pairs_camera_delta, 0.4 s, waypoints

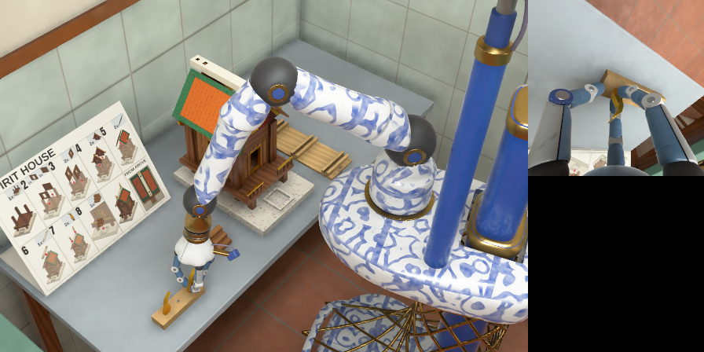R -171 253 1672, -13 80 59, -63 39 -67, 18, tips 0 -28 146, 11 5 148, -10 5 148. Base. Camera 1408, 0 -70 -71

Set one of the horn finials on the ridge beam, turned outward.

position x=+1 y=-9 z=-9 rotation rx=+0.5 ry=+0.6 rz=+0.1 grip=-16 thumb thumb_x=+0 thumb_y=+0 thumb_z=+0 index index_x=-16 index_y=-2 index_z=-8 middle middle_x=+14 middle_y=-4 middle_z=-6 | base forward=+0 left=+0 turn_left=+0.0
